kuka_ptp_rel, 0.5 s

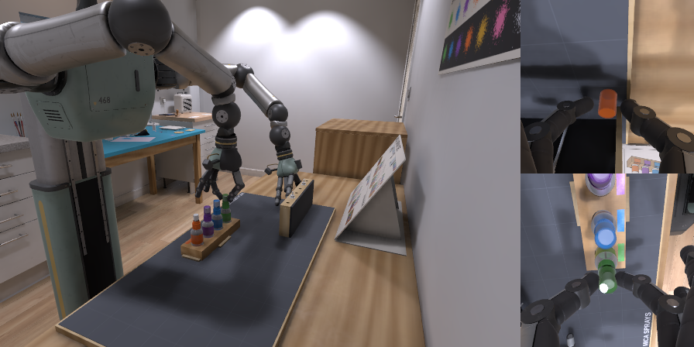R joints 103 -1 -110 100 -67 11 11, 419 75 125, -4 2 -100, -100 1 4, 13, tips 0 -16 144, 23 78 145, 0 15 146, -23 78 145. L joints 96 64 -123 104 -42 -11 26, 553 361 40, 34 -10 -94, 17 98 -4, 27, tips 0 23 145, 23 -98 133, 0 -22 147, -23 -102 129. Torso joints 752. Base. Camera 815 -634 440, -36 89 -29, 92 38 2

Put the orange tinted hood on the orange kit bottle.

R: PTP_REL {A1 0.19, A2 0.04, A3 0.16, A4 0.03, A5 -0.14, A6 0.19, A7 0.00}
R: GRIP(14.4)
R: SET_thumb({thumb_x 0.0, thumb_y -8.2, thumb_z 3.0})
R: SET_middle({middle_x 0.0, middle_y 14.1, middle_z 5.0})
L: PTP_REL {A1 -1.91, A2 0.56, A3 2.59, A4 -0.17, A5 -0.92, A6 -0.36, A7 -0.72}
L: GRIP(15.4)
L: SET_thumb({thumb_x 0.0, thumb_y -4.8, thumb_z -0.2})
L: SET_middle({middle_x 0.0, middle_y 5.6, middle_z -0.8})
